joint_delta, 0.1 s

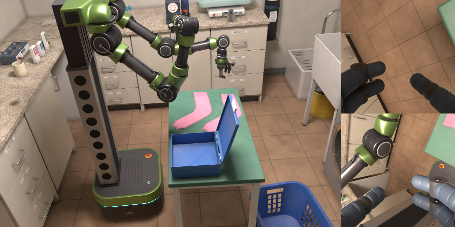R joints 18 42 125 -56 104 -19, 408 -143 1296, -13 68 -72, 33 -66 -68, 30, tips 0 -23 145, 12 24 146, -12 24 146. L joints -10 43 58 14 -107 65, 722 136 885, 27 32 -91, -56 -72 -42, 28, tips 0 23 145, 12 -23 146, -12 -23 146. Torso joints 597. Camera 342 -1689 1928, 0 81 -58, 99 -6 -8

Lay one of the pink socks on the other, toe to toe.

R521433497374492461494t500502501i500496500m500496500 L489519476537520596488t500491498i500508499m500508499
